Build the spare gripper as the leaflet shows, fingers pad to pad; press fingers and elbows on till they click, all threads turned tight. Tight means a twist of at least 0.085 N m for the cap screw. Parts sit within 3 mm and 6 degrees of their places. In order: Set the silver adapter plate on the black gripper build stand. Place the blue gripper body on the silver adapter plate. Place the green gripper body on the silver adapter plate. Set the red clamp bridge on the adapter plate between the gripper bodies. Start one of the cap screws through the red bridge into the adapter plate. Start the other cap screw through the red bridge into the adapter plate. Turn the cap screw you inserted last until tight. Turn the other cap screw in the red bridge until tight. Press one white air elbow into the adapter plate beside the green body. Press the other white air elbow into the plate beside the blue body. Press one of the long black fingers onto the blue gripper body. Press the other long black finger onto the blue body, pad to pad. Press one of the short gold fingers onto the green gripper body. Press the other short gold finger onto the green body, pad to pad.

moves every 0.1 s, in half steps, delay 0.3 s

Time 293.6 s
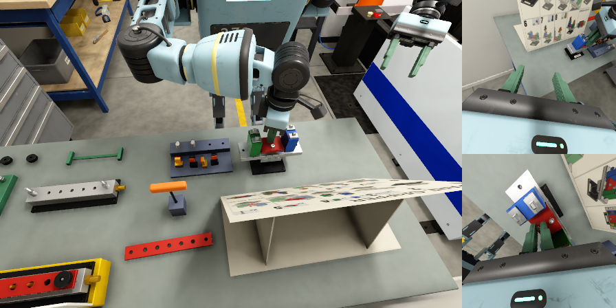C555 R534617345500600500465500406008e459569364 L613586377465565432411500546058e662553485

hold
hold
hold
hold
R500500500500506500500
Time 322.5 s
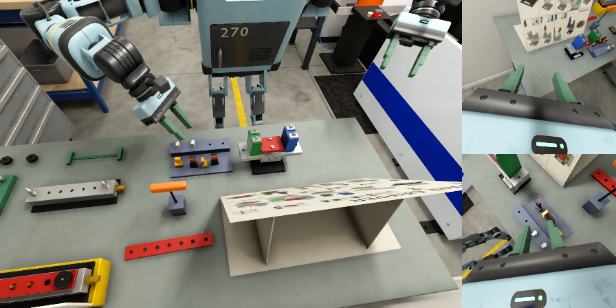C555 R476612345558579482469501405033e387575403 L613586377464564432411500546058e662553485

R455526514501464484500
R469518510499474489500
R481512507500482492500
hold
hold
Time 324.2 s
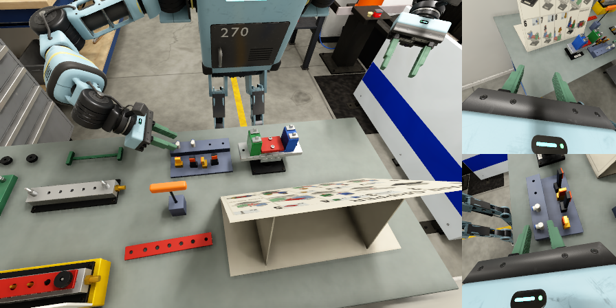C555 R467629350573567510513500401033e385582408 L613586377465565432411500546058e662553485

hold
R500500500500500500467
hold
hold
hold
hold
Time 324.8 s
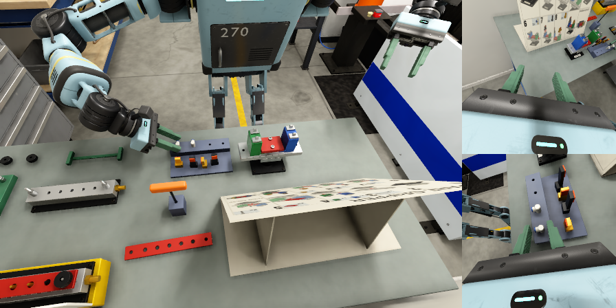C555 R469631350573567510513500401025e385583408 L613586377465565432411500546058e662553485

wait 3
R500488500
R501474499
R507464498
R518464495
R545466489
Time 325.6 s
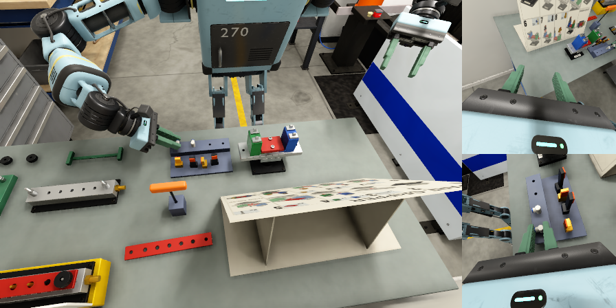C555 R469630350573567510513500401017e385583408 L613586377465565432411500546058e662553485

R573468482
R592468478e542506441
R597466477e549502437
R597464477e556500435
R595466478e561500436
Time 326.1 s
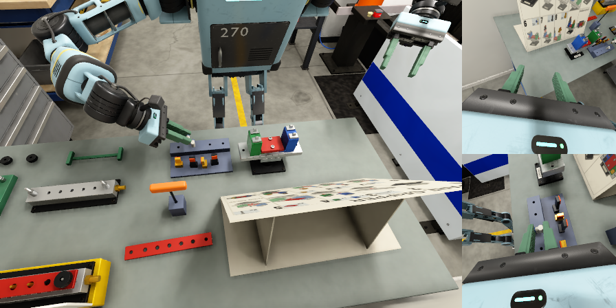C555 R481621347573567510513500401017e389583402 L613586377465565432411500546058e662553485

R590468481499498499500e559496443
R578474482
R559486486
R541504491
R520516496
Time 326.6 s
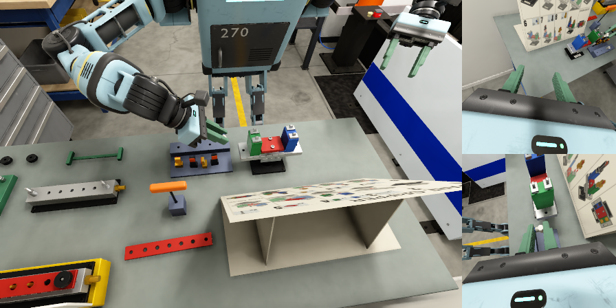C555 R506612342573567511515500401017e404583385 L613586377465565432411500546058e662554485

R506520500
R500514500
hold
hold
hold
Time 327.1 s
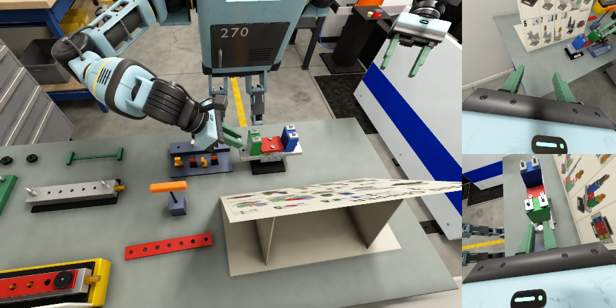C555 R513614340573567511514500401017e411584380 L613586377465565432411500546058e662554485

hold
R500502500
R504504501
R507504501
R510504501
R510506501
R510506501
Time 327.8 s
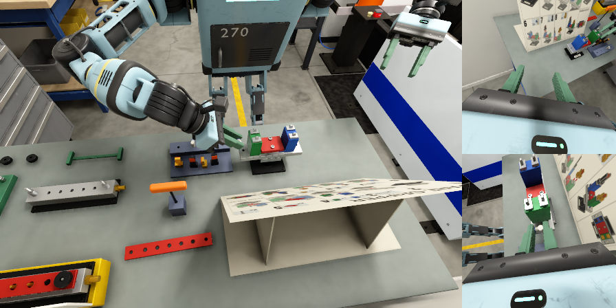C555 R514614340573567511514500401017e411584380 L613586377465565432411500546058e662554485

R508506500
R508506500
R506508500
R503508500
R500510500
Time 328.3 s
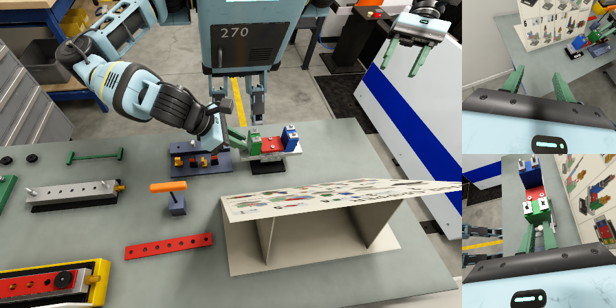C555 R516616340573567511514500401017e413585379 L613586377465565432411500546058e662554485

R500510500
R500512500
R500510500
R500510500
R500512500
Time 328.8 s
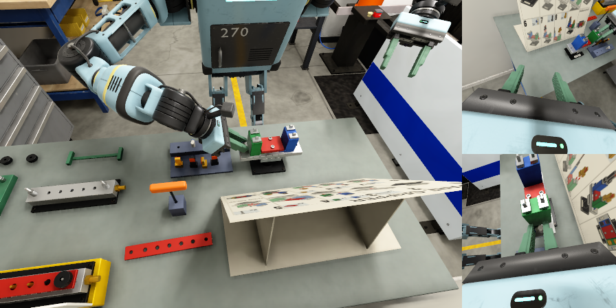C555 R517618340573567511514500401017e414586379 L613586377465565432411500546058e662554485

R500516500500500503500
R500520500
R501500499500500500500
hold
hold
hold
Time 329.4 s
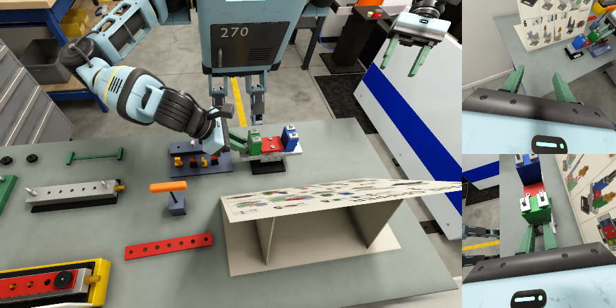C555 R517619340574567510514499401017e414587379 L613586377465564432411500546058e662554485

hold
R501502499
R501506499
R501510499
R501516499
R501520499
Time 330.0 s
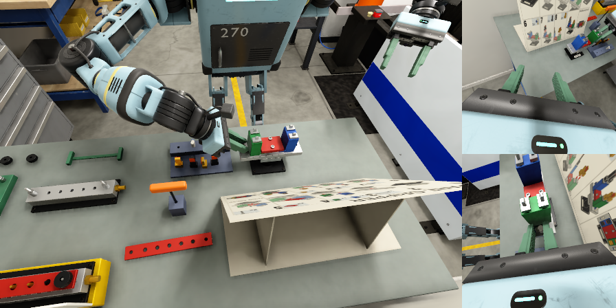C555 R517619340574567511514500401017e414587379 L612586377465564432411500546058e662554485

R501526499
R501530499
R501536499
R501540499
R500544500
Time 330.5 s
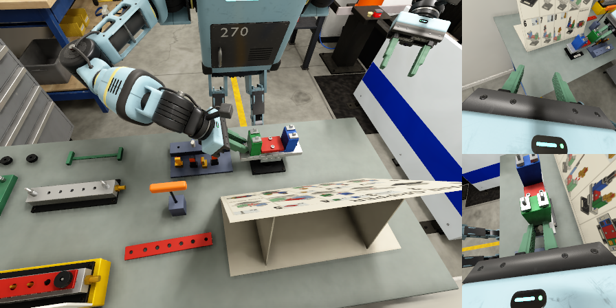C555 R517619340575565510514499401017e413588379 L612586377465564432411500546058e662553485

R500550500
R500554500
R500502494501500501500 L501502493
R500500494
hold
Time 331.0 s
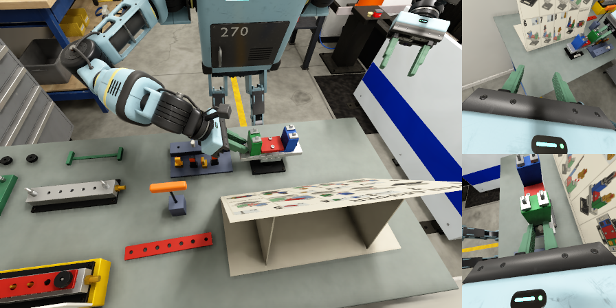C555 R517619340577564510514498401018e413588380 L613586378465564432411500546058e662554485

hold
hold
hold
R500498494
R500496494 L500502500
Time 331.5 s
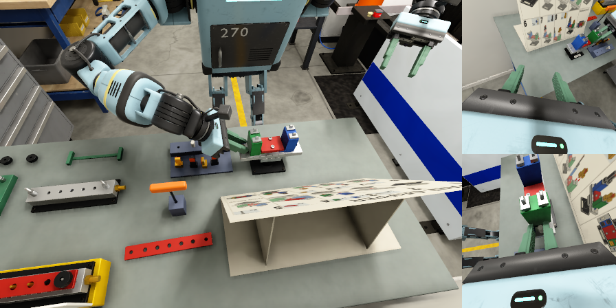C555 R517619340576564510515499401017e413589380 L613586377465564432411500546058e662554485

hold
hold
R500500500500500500500
hold
hold
hold
R500500500500500500514
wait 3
R499500499 L499500499500500500475
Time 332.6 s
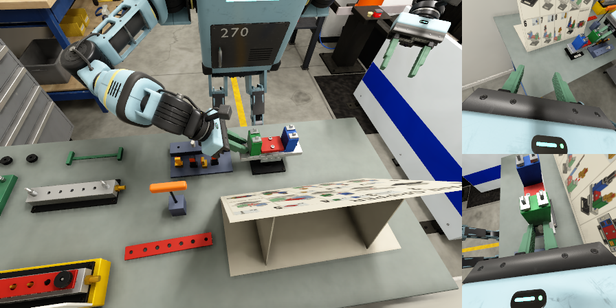C555 R517619340576564510515499401019e413589380 L613586377465564432411500546058e662554485

R490486496 L480500493500504500500
R478466494497502500529 L457498482500510500500
R460456499497510500500 L429496471503516500500
R448458507500518500500 L408496465503520500500
R431462513501528499500 L395496461501522499500
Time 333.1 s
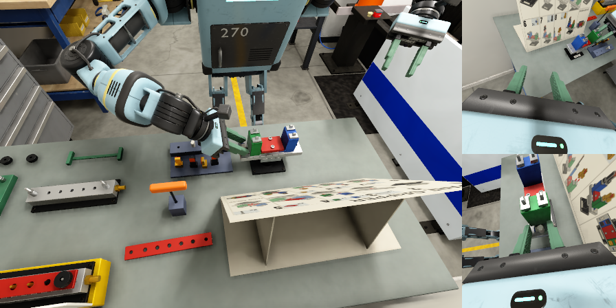C555 R516618340576564511515499401031e412588380 L611586376464564433412500547041e662554484

R417462520501536499500 L392498461501522499500e490588348
R409462523500542500500 L389502464501522499500e471570350
R408460524500542500500 L389504467501522499500e459552363
R408460524501540499500 L401508472500518500500
R409460523501540499500 L415508477500516500500
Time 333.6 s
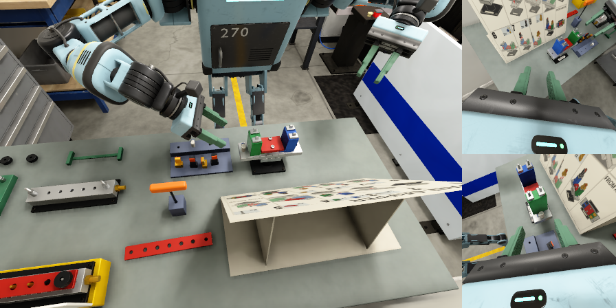C555 R500607342577564494494498400060e397581391 L588585367453566441421500562033e665575452

R408464524503540500500 L436510485501512499500
R408460524500542500500 L454506488500508500500
R411462524500540500500 L460506491500506500500
R415466523500536500500 L456508492500508500500
R427470518501532499500 L436512488500512500500
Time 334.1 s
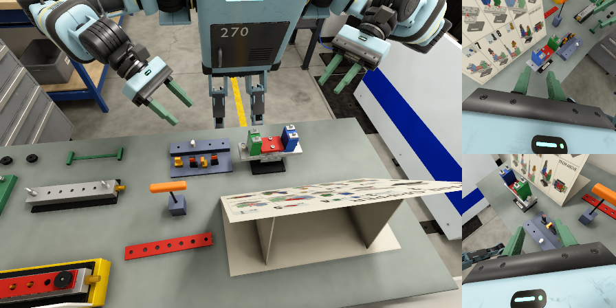C555 R475597349569564466456499410060e379570418 L563587360445567449432500573033e653585423

R441476514501526499500e493490564 L413520483501516499500
R457484509500518500500e497496545 L399522484501518499500e433512428
R471490506500512500500 L395522488500518500500e430510434
R486494504 L408518495499516499500
L425518497499514499500
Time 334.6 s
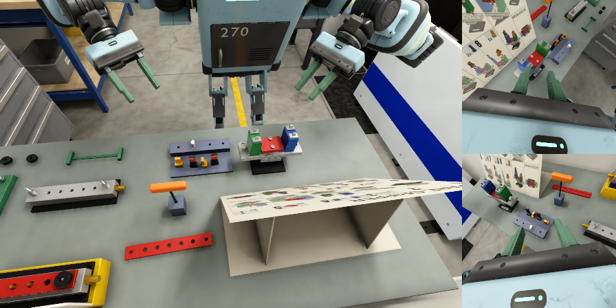C555 R455588355555563446430500429060e374563442 L547589357441567455440499580033e643589410

L446512497500512500500
L462510500500508500500
L460510502500508500500
L448514501500512500500
L426524498500516500500
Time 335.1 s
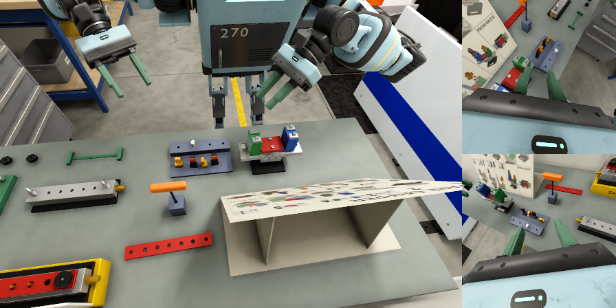C555 R451586355552563443426500433060e374563446 L525594356435567465452500588033e626591396

L408532495501520499500
L399538492501524499500
L400542488499526499500
L406548485499526499500
L413552483499524499500
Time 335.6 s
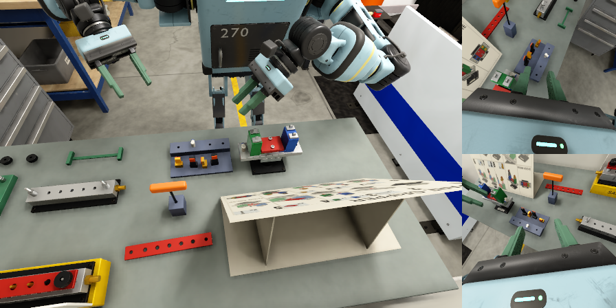C555 R451586355552564443426500433060e374563446 L508599355432568474463499593033e613593390

L436560488500518500500
L464562492500510500500
L487552496
L497536497
L500522500
